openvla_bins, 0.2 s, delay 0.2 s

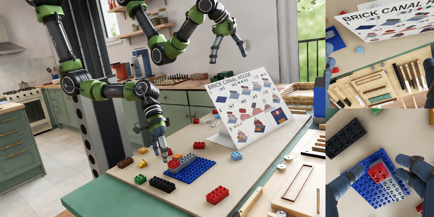R -2 166 849, 16 95 27, -29 -22 93, 46, tips 0 -32 146, 12 31 146, -12 31 146. L 272 -213 968, 17 95 25, 94 -23 25, 126, tips 0 75 145, 12 -74 147, -12 -74 147. Base. Camera 467, -17 -95 -25

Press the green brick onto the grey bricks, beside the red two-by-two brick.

113 132 126 136 174 140 93 128 128 128 128 128 128 128 128 128 128 128 128 128 128 128 255 128 128 128 128 128 128 128 128 128 128 128 128
